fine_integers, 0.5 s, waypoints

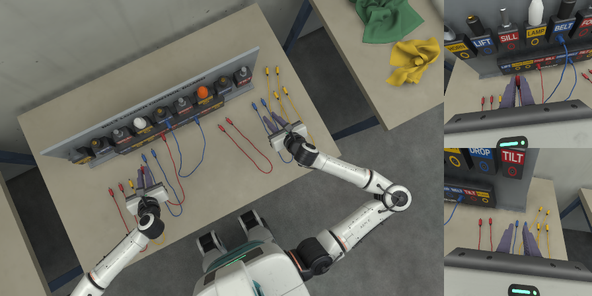R 528 -369 154, 71 0 -71, -1 -100 0, 25. L 557 147 206, 71 -4 -71, -5 -100 0, 12. Base. Camera 389 -86 1284, 10 -6 -99, -46 -89 0
52808,-36938,15438,28998,-79,12026,2548,55720,14654,20626,28834,-786,11976,1248,0,0,0

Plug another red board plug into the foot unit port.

52824,-36961,15477,28985,-95,12056,2549,54720,3041,22963,28622,-1331,11891,16,0,-1,5
